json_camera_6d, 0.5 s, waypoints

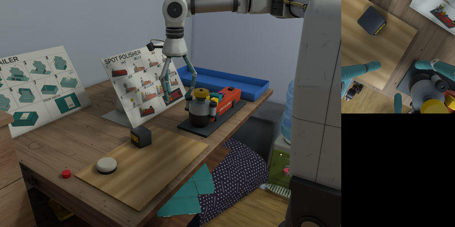R 13 -68 1004, 0 90 44, 57 -36 74, 72, tips 0 -42 199, 37 21 199, -37 21 199. Base. Camera 1297, 0 -90 -44
{"arm": {"position": [0.013, -0.068, 1.004], "rotation": [-0.821, -0.252, 0.513, 0.571, -0.361, 0.737], "gripper": 0.072, "thumb": [0.000, -0.042, 0.199], "index": [0.037, 0.021, 0.199], "middle": [-0.037, 0.021, 0.199]}, "base": [0.000, 0.000, 0.000]}

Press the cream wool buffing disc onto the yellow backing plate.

{"arm": {"position": [-0.129, 0.049, 0.901], "rotation": [-0.816, -0.259, 0.517, 0.578, -0.353, 0.735], "gripper": 0.073, "thumb": [0.000, -0.043, 0.199], "index": [0.037, 0.021, 0.199], "middle": [-0.037, 0.021, 0.199]}, "base": [0.000, 0.000, 0.000]}
